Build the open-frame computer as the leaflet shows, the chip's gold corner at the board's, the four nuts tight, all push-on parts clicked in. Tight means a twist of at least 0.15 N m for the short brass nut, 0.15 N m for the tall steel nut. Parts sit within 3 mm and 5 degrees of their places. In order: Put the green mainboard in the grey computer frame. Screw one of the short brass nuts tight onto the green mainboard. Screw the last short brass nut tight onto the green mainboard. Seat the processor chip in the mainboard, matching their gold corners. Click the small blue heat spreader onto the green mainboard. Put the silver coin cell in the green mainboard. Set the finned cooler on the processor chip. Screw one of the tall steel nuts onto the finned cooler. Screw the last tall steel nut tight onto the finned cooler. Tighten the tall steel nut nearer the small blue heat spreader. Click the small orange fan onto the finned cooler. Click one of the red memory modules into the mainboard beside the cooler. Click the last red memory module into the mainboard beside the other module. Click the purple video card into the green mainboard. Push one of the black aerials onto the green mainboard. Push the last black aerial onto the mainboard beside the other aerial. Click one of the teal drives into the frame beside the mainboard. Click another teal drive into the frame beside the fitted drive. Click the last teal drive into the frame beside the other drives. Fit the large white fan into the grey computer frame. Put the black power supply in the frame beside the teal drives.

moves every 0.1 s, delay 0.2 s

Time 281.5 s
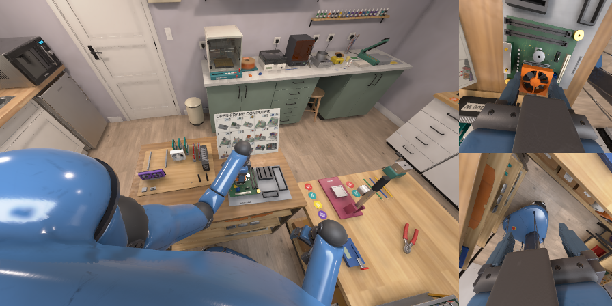C552 R580691273500600500582500442094e546654204 L515690356500600500512500401057e473649290 E520552

hold
hold
L500499501
hold
hold
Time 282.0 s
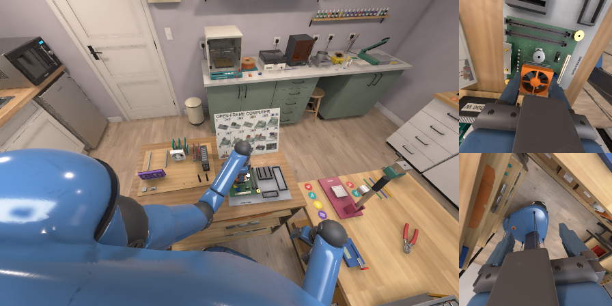C552 R580691273500600500582500442094e546654204 L515690356500600500512500401057e473649291 E520552

hold
L500504500
L499508499
L499507499
L500504500
L500503500
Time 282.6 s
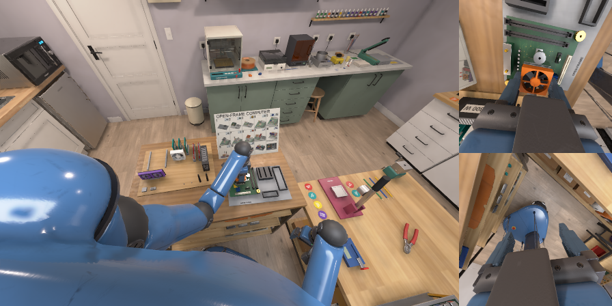C552 R580691273500600500582500442094e545654204 L515692356500600500512500401057e473649290 E520552

L500503500
L500504500
L500504500
hold
hold
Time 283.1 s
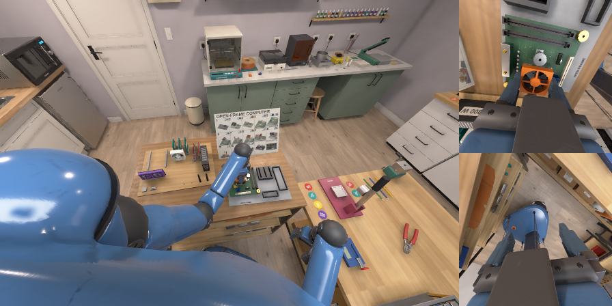C552 R580691273500600500582500442094e545654204 L515694356500600500512500401057e473649290 E520552

L500504499
L500506499
L500508500
L500511500
L500513500
L499514499
hold
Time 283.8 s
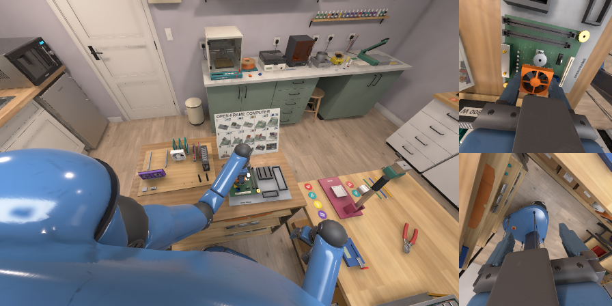C552 R580691274500600500582500442094e546654205 L515695357500600500512500401057e473649291 E520552

L499513499
L499507499
L500501499
L500497499
L500495499
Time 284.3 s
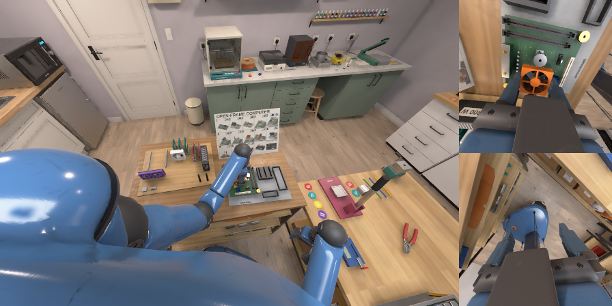C552 R580691273500600500582500442094e545654204 L515694356500600500512500401057e472649290 E520552

L500494499
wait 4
L500497499
L500500499499500500511
L500501499
hold
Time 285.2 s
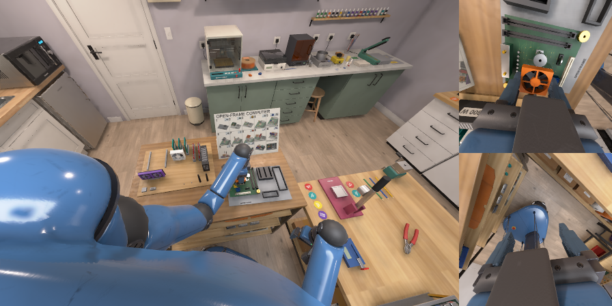C552 R580691273500600500582500442094e545654204 L515695356500600500512500401057e472649289 E520552

hold
hold
hold
hold
hold
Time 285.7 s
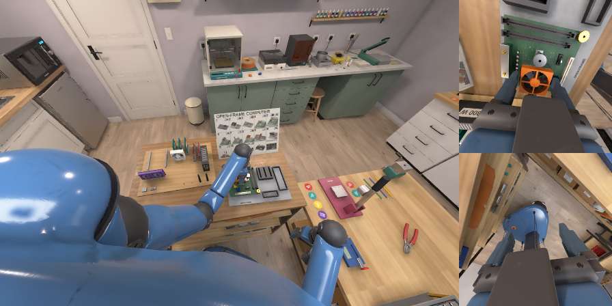C552 R580691273500600500582500442094e545654204 L515695356500600500512500401068e473649290 E520552

hold
hold
L499500499
hold
hold
L500500500
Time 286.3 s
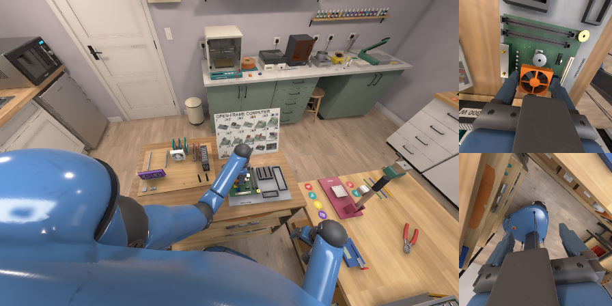C552 R580691273500600500582500442094e546654204 L515695356500600499512499401068e472649290 E520552

hold
L500496500
L500490500
L498482502500498500460
L493474506500495500460
L483475514500490500460
L471482524500483500500
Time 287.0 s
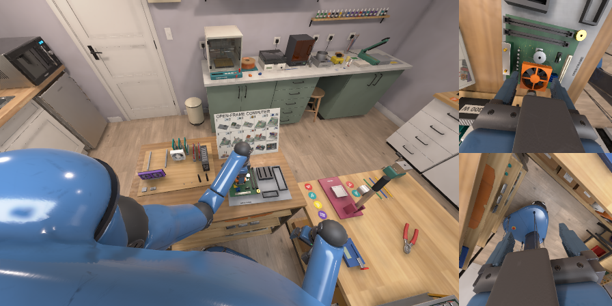C552 R580691273500600500582500442094e545654204 L513687357500600500515500401068e473649292 E520552

L462489530500478500460
L459491533500476501471
L459491534500475501500
L459490534500475500500
L459490533500475500500
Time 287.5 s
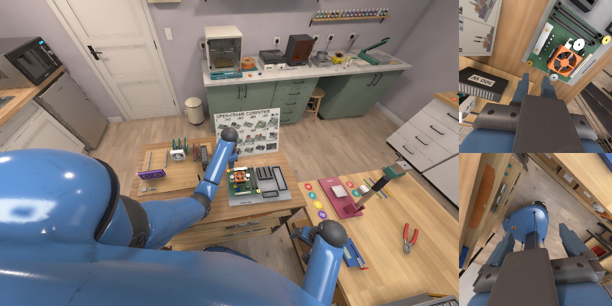C552 R580691273500600500582500442094e546654204 L494680374500600500554500416019e468645302 E520552

L459490533501475501500
L459490533501475501500
L459490533500475500500
L459490534500475500500
L459491534500475500500
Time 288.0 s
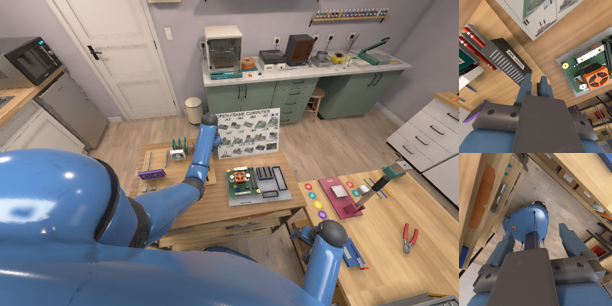C552 R580691273500600500582500442094e545654204 L470675392500600499587499451019e461637316 E520552

L459491534501475501500
L460490533501475501500
L461490532501476500500
L464491530501478500500
L471492524500483500500
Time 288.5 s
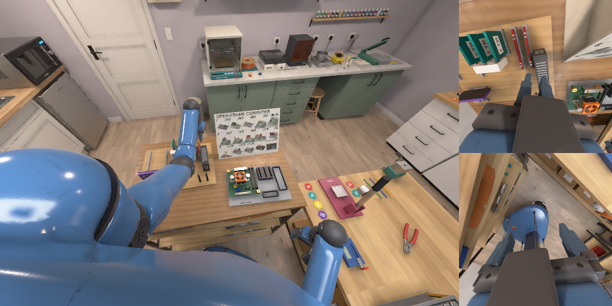C552 R580691273500600500582500442094e545654204 L450670409500600499600500493019e451621332 E520552

L481494516500489501500
L490497509501494501500
hold
hold
L501499500
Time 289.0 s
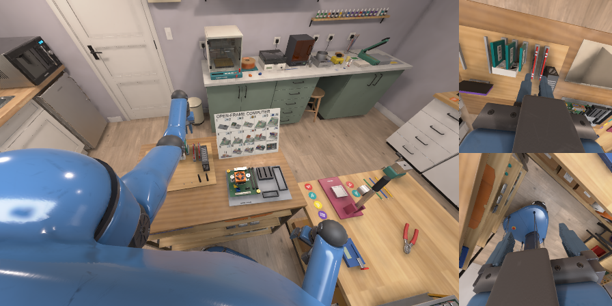C552 R580691273500600500582500442094e546654204 L438668419500600499598500518019e446609340 E520552

L500499500500500500500
L500500500
hold
hold
hold
R500504500e500503500 L500503500e500504500
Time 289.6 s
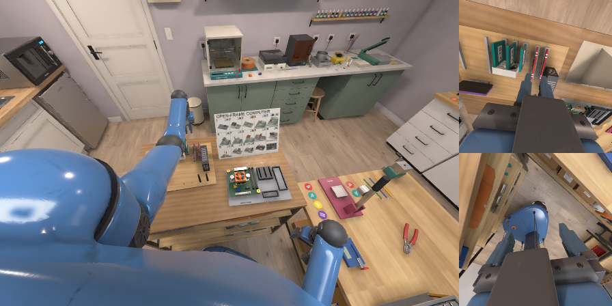C552 R580691273500600500582500442094e546654204 L438667419500600500598500517019e446610340 E520552

R500510500e500510500 L500510500e500510500
R500517500e500517500 L500517500e500517500
R500522500e499520499 L500522500e500521500
R500525500e499520498 L500525500e500521500
R500523499e500519499 L500523500e500520500
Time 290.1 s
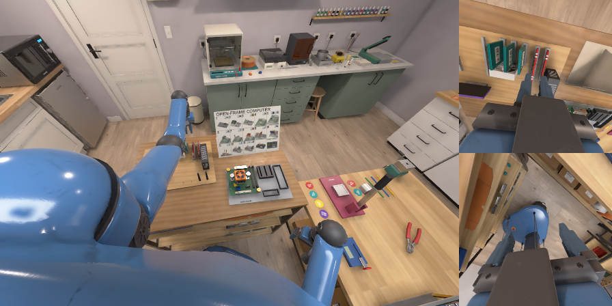C552 R580693273500600500582500442094e545652204 L438669419500600500598500517019e446608340 E520552

R500519499e500520500 L500519500e500520500
R500519500e500520500 L500519500e500520500
R500519500e500520500 L500519500e500520500
R500520500e500520500 L500519500e500521500
R500520500e500520500 L500520500e500521500
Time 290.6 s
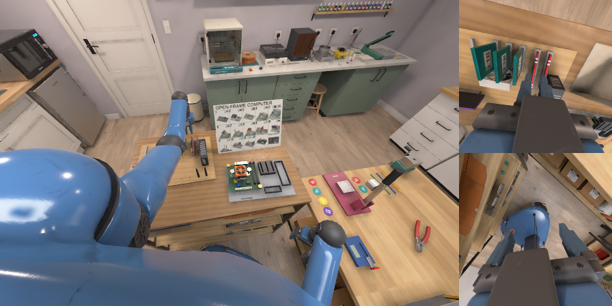C552 R580693273500600500582500442094e545652204 L438669419500600500598500517019e446608340 E520552

R500520500e500520500 L500520499e500521500
R500518500e500520500 L500518499e500520500
R500513500e501520501 L500513500e500520500
Re501512501 Le500512500
R500501499 L500500500
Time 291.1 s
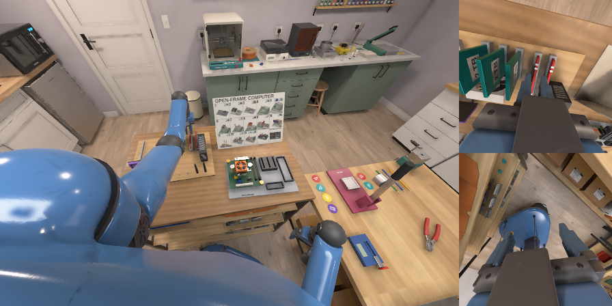C552 R580691273500600500582500442094e545653204 L438668419500600500598500517019e446609340 E520552

hold
hold
R500500500
L500501500
L500504500
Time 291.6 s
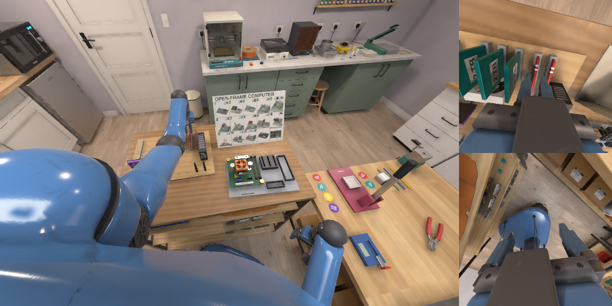C552 R580691273500600500582500442094e545654204 L438667419500600500598500517019e446610340 E520552

L500509500
L500514500
L500517500500499500500
L500516500
L500512500
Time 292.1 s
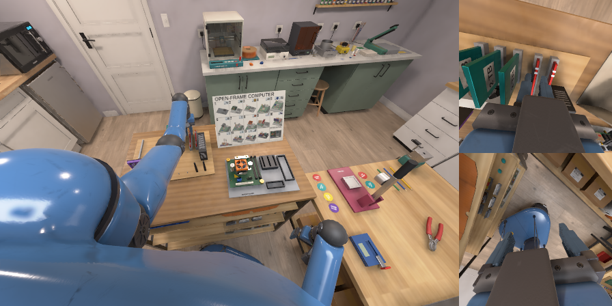C552 R580691273500600500582500442094e545654204 L438673419500600500598500518019e446609340 E520552

L500507500
hold
hold
L500500499500500500481
hold
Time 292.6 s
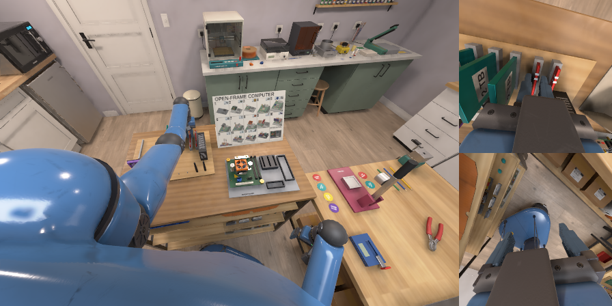C552 R580691273500600500582500442094e545654204 L438677419500600500598500518019e446608340 E520552

L500500500
hold
hold
hold
hold
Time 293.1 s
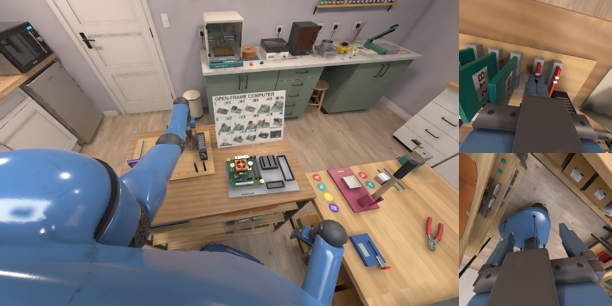C552 R580691273500600500582500442094e546654204 L438677419500600500598500518005e446608340 E520552

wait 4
L501499501
hold
hold
hold
R500496500e500496500 L501495500e500497499
R500488500e500488500 L501487500e500489499
R500481500e500481500 L501480500e500482500
